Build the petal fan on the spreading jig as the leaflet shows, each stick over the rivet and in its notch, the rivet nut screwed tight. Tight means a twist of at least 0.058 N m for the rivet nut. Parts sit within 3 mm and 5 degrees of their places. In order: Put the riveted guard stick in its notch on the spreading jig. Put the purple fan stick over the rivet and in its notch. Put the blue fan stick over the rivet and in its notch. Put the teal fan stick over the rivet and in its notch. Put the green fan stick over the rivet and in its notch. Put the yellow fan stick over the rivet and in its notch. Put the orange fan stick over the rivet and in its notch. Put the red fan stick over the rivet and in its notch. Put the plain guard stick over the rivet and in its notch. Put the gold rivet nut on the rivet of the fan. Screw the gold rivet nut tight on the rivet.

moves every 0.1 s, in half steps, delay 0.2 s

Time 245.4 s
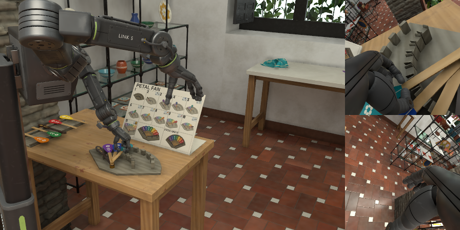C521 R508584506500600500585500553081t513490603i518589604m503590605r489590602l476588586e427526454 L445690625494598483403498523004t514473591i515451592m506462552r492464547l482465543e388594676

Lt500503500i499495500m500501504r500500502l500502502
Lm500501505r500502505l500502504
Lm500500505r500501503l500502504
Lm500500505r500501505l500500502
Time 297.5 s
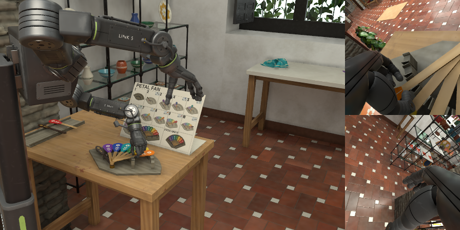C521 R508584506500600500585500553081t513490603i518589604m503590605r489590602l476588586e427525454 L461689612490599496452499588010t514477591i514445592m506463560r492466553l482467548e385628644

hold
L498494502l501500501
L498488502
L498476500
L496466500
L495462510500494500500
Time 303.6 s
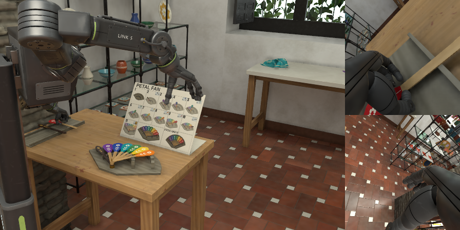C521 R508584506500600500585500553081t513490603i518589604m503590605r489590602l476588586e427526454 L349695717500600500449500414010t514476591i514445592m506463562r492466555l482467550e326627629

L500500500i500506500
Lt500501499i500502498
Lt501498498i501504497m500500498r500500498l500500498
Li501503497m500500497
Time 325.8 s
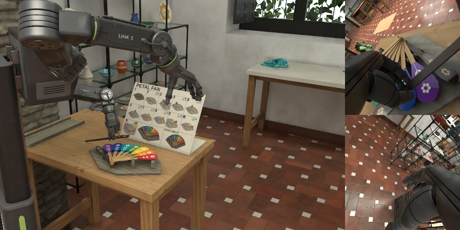C521 R508584506500600500585500553081t513490603i518589604m503590605r489590602l476588586e427526454 L431680642504600498470503595011t514473605i520450606m505449606r491464547l482465543e354618662

L614494361500528496500e643510453
L604492365500520498500
L589490376500514498500
L570488396
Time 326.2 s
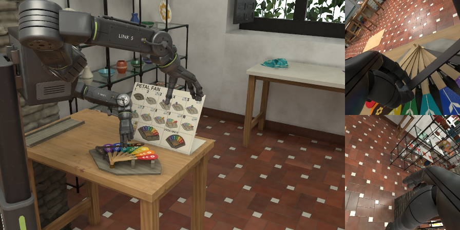C521 R508584506500600500585500553081t513490603i518589604m503590605r489590602l476588586e427526454 L450680621505600497490503599011t513473604i520450606m505449605r491464547l482465543e378620659

L553488419498504496500
L535490446
L518494471
L505496488
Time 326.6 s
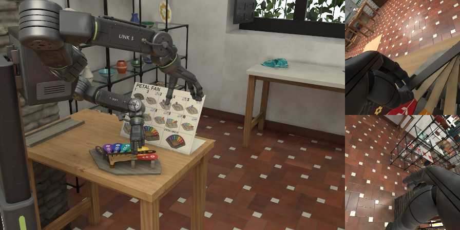C521 R508584506500600500585500553081t513490603i518589604m503590605r489590602l476588586e427526454 L463679603505600497497504600011t513473604i520450606m505449605r491464547l482465543e393621649

hold
hold
hold
hold
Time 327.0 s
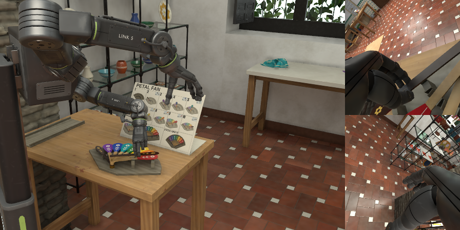C521 R508584506500600500585500553081t513490603i518589604m503590605r489590602l476588586e427525454 L465678599506600496497504600011t513473604i520450606m505449605r491464547l482465543e396622647

hold
L496498500
L494498500
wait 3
L498506500502504502500
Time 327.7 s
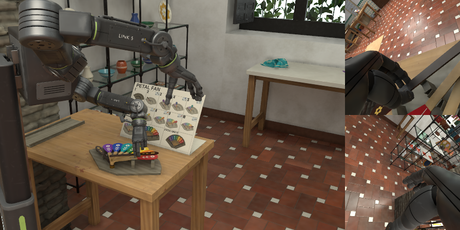C521 R508584506500600500585500553081t513490603i518589604m503590605r489590602l476588586e427526454 L465678599506600496497504600011t513473604i520450606m505449605r491464547l482465543e395622647

L500512500502506502500
L500518500
L500518500
L498520500500502500500
L498522500
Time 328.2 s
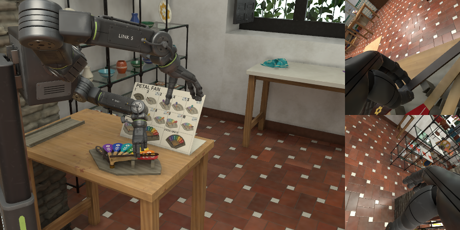C521 R508584506500600500585500553081t513490603i518589604m503590605r489590602l476588586e427526454 L465680599505600496499504600011t513473604i520450606m505449605r491464547l482465543e397622646

L496518500
hold
hold
hold
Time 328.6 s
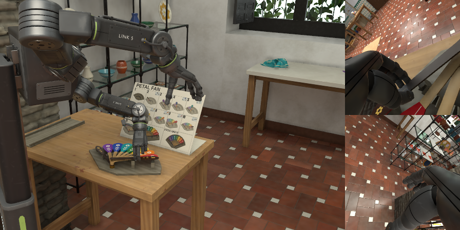C521 R508584506500600500585500553081t513490603i518589604m503590605r489590602l476588586e427526454 L465683599505600496500504600011t513473604i520450606m505449605r491464547l482465543e397622644

L498498500
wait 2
L498498500500500496500
L500498500500500494500
hold
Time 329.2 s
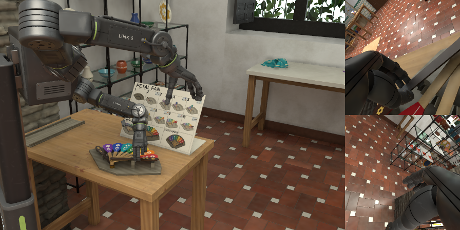C521 R508584506500600500585500553081t513490603i518589604m503590605r489590602l476588586e427526454 L465684599505600496500504600011t513473604i520450606m505449605r491464547l482465543e397622644

L498498502
hold
L494500502
L496500500
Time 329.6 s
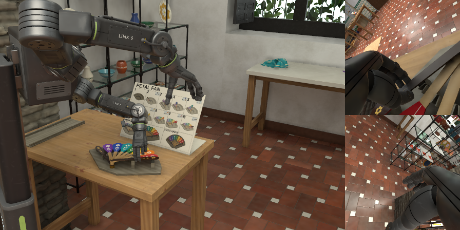C521 R508584506500600500585500553081t513490603i518589604m503590605r489590602l476588586e427526454 L466684599508600496500504600011t513473604i520450606m505449605r491464547l482465543e397622644

hold
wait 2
L496502498502500500500
L498502498
L500502498504500498500
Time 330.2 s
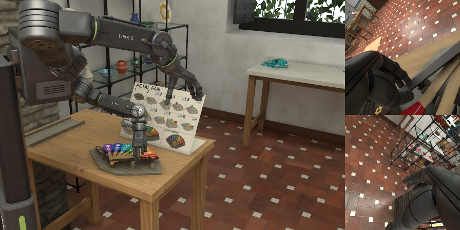C521 R508584506500600500585500553081t513490603i518589604m503590605r489590602l476588586e427526454 L465684599508600496500504600011t513473604i520450606m505449605r491464547l482465543e396623645

L500500500
L498500500502500500500
L496502500500500504500
L498504500500500508500e516494499
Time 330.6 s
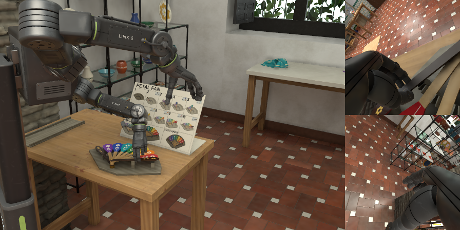C521 R508584506500600500585500553081t513490603i518589604m503590605r489590602l476588586e427526454 L466684599508600498500502600011t513473604i520450606m505449605r491464547l482465543e397623644

L500506500501500510500e524488499
L502506500501500510500e526486498
L500504502500500508500
L498502502
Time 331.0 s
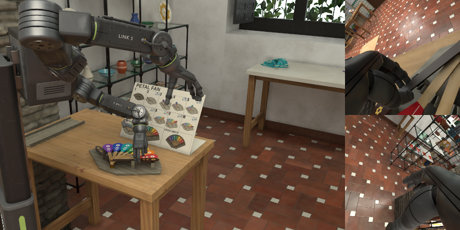C521 R508584506500600500585500553081t513490603i518589604m503590605r489590602l476588586e427526454 L466685599504600498500502600011t513473604i520450606m505449605r491464547l482465543e398622644

hold
hold
hold
hold
hold
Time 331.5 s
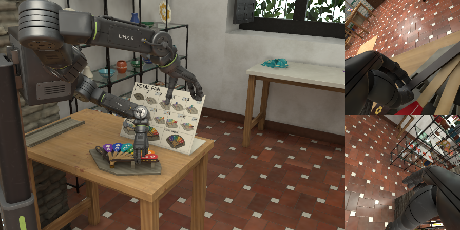C521 R508584506500600500585500553081t513490603i518589604m503590605r489590602l476588586e427526454 L466686599501600498500502600011t513473604i520450606m505449605r491464547l482465543e401621644

Lt500492498i499505498m500503499
Lt500497500i500502500m500501500
L498500500t500501500i500499500m500499500
Lt500501500i500499500m500499500
Lt500502500i500498500m500498500
Lt500502500i500497500m500497500
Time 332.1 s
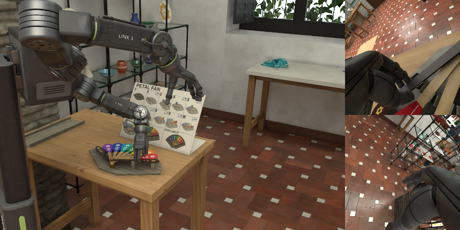C521 R508584506500600500585500553081t513490603i518589604m503590605r489590602l476588586e427526454 L466686599501600499500501600013t513474605i520450606m505448605r491464547l482465543e401621644

hold
Li500496500m500499500r500501503l500500502
Li500498500l500501502
Lr500501506l501502505
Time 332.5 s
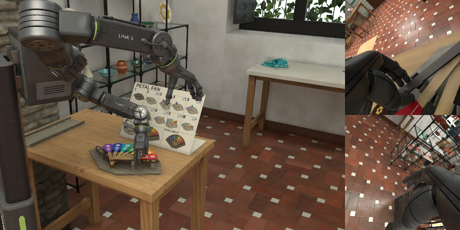C521 R508584506500600500585500553081t513490603i518589604m503590605r489590602l476588586e427526454 L466686599501600499500501600018t513476605i520447606m505445605r491464547l482465543e401621644

Lr500501504l500501503
Lr500500503
Lr500500502l500500501
Ll500500501
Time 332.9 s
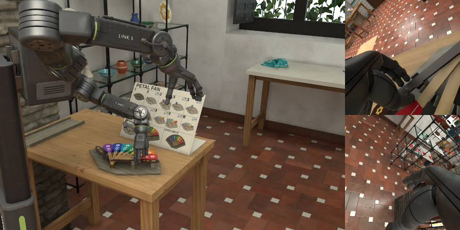C521 R508584506500600500585500553081t513490603i518589604m503590605r489590602l476588586e427526454 L466686599501600499500501600019t513477605i520445606m505445605r492466553l482467547e401621644

Ll500500501
Lr500500501l500500501
L496496500l501500501
L496490500r500501501l501500501
L496482500
L498464502l500500501
L498448502
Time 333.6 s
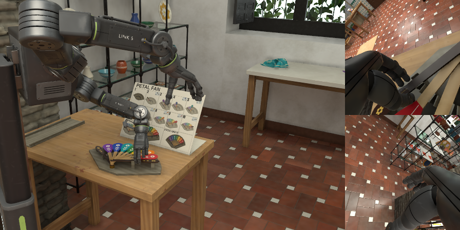C521 R508584506500600500585500553081t513490603i518589604m503590605r489590602l476588586e427526454 L466686599501600499500501600019t513477605i520445606m505445605r492466555l482467549e401621644

L498430502
L498424500e506468540
L498430500e510466537
L498444500
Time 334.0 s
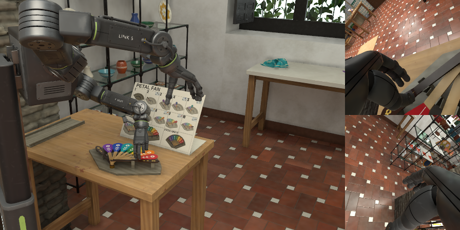C521 R508584506500600500585500553081t513490603i518589604m503590605r489590602l476588586e427526454 L466679599502600499500501600019t513477605i520445606m505445605r492466556l482467550e400619647

L496466500
hold
L496492500
hold
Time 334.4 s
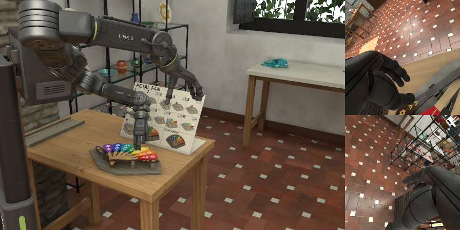C521 R508584506500600500585500553081t513490603i518589604m503590605r489590602l476588586e427526454 L466669599502600499500501600019t513477605i520445606m505445605r492466556l482467550e401615652

hold
hold
B502504501
L498500500 B506515505
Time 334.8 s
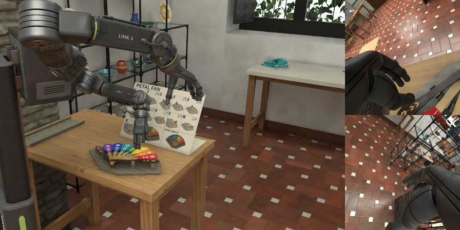C521 R508584506500600500585500553081t513490603i518589604m503590605r489590602l476588586e427526454 L466668599501600499500501600019t513477605i520445606m505445605r492466556l482467550e401614653

B512530510
B516543514
B519550515
B519549515
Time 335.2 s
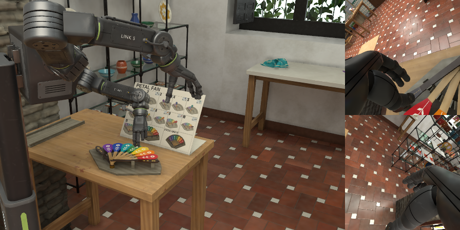C521 R508585514500600501584500555081t513490603i518589604m503590605r489590602l476588586e427525461 L464668607501600499498501600019t513477605i520445606m505445605r492466556l482467550e399614659

B516540513
B510526508
hold
hold
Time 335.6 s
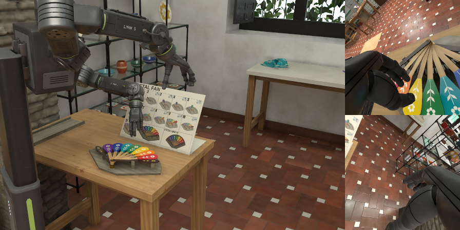C521 R504584544500600499581501558081t513490603i518589604m503590605r489590602l476588586e427525483 L457669634502600498494503600019t513477605i520445606m505445605r492466556l482467550e390614680

hold
hold
hold
hold
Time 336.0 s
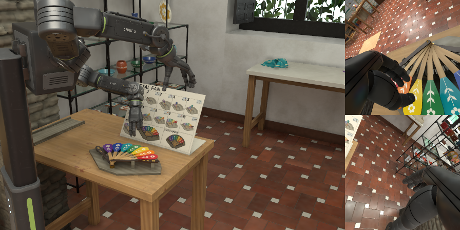C521 R505585540500600501581500558081t513490603i518589604m503590605r489590602l476588586e426526485 L457668631501600499494501600019t513477605i520445606m505445605r492466556l482467550e389614682

hold
hold
hold
Li500499500
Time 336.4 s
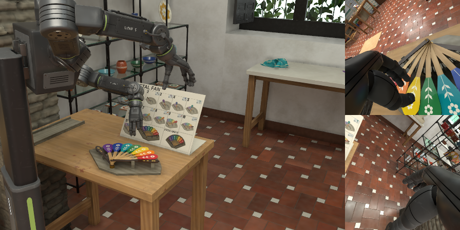C521 R504584543500600500581500558081t513490603i518589604m503590605r489590602l476588586e427525486 L457668633501600498494502600019t513477605i520445606m505445605r492466556l482467550e389614682

Lt500506501i499492501m500505496
Lt500517502i498480502m499515484
L496500504t500527500i495473500m499516471
Lt500527497i496476496m500511466
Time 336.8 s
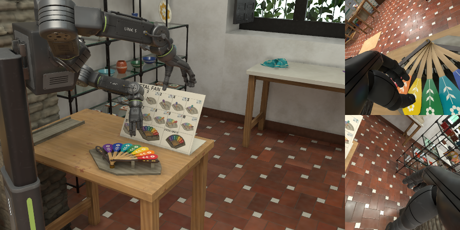C521 R505584542500600500581500558081t513490603i518589604m503590605r489590602l476588586e427526485 L457668632501600499494501600023t513480605i520440607m505449602r492466556l482467550e389614682

Li495486496m501504478
Lm501502490
R496498500 Lm500500495
R496498502
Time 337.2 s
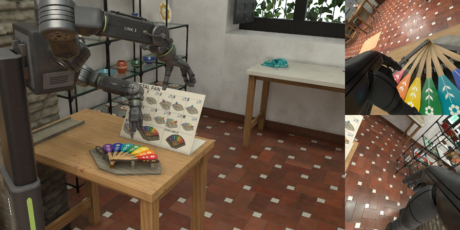C521 R505584542500600500581500558081t513490603i518589604m503590605r489590602l476588586e427526485 L457668633501600499494501600058t512508604i514412604m505464567r492466556l482467550e389614682

Lm500499498
Rt502501500i500501500
Rt523515502i501505498m500505499r500502500
Rt545540494i502519490m500516497r499509496l499503498
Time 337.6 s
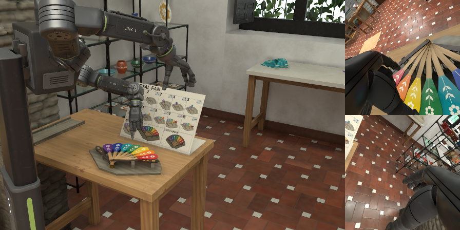C521 R505584542500600500581500558081t513490603i518589604m503590605r489590602l476588586e427526485 L457668633501600499494502600060t512510603i513411604m505463563r492466556l482467550e389614682

Rt547564477i504527482m500525492r498520490l496506496
Rt520574463i504522483m500530484r497522487l492511491
Rt490560466i502512488m500518488r497521484l492512488
Rt480534480m500509492l495508492
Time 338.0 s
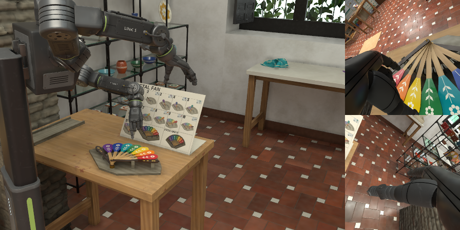C521 R505584542500600500581500558060t565539591i521611591m503611600r488605596l474592583e427526485 L457668632501600499494501600061t512510603i513411604m505463563r492466556l482467550e389614682

Rt490511493i500503497m501504496l497505495
Rt495501502i501499500m500489508r500497503
Rt494493510i502489509m500442516r502464519l501487509
Rt487487514i502482513m501413489r505423506l507451513
